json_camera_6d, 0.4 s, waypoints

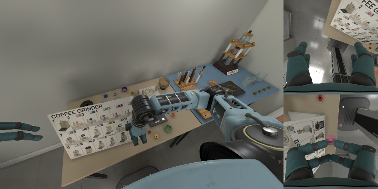R -32 194 506, -16 68 72, 37 72 -59, 11, tips 19 -14 110, 19 14 109, -19 6 107, -19 -6 107. L -379 153 297, 0 64 77, 75 -51 42, 112, tips 19 66 131, 19 -66 131, -19 -66 131, -19 66 131. Base. Head -22 50. Camera 1454, 0 -64 -77
{"right": {"position": [-0.032, 0.194, 0.506], "rotation": [0.915, -0.171, 0.366, 0.370, 0.718, -0.590], "gripper": 0.011, "thumb": [0.019, -0.014, 0.110], "index": [0.019, 0.014, 0.109], "middle": [-0.019, 0.006, 0.107], "ring": [-0.019, -0.006, 0.107]}, "left": {"position": [-0.379, 0.153, 0.297], "rotation": [-0.660, -0.579, 0.479, 0.751, -0.507, 0.423], "gripper": 0.112, "thumb": [0.019, 0.066, 0.131], "index": [0.019, -0.066, 0.131], "middle": [-0.019, -0.066, 0.131], "ring": [-0.019, 0.066, 0.131]}, "base": [0.000, 0.000, 0.000], "head": [-0.379, 0.873]}

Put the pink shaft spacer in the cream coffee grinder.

{"right": {"position": [-0.033, 0.140, 0.440], "rotation": [0.915, -0.171, 0.365, 0.370, 0.718, -0.590], "gripper": 0.000, "thumb": [0.019, -0.007, 0.106], "index": [0.019, 0.003, 0.102], "middle": [-0.019, 0.000, 0.103], "ring": [-0.019, 0.000, 0.103]}, "left": {"position": [-0.379, 0.100, 0.232], "rotation": [-0.660, -0.579, 0.478, 0.751, -0.507, 0.424], "gripper": 0.112, "thumb": [0.019, 0.066, 0.131], "index": [0.019, -0.066, 0.131], "middle": [-0.019, -0.066, 0.131], "ring": [-0.019, 0.066, 0.131]}, "base": [0.002, -0.001, 0.000], "head": [-0.379, 0.873]}
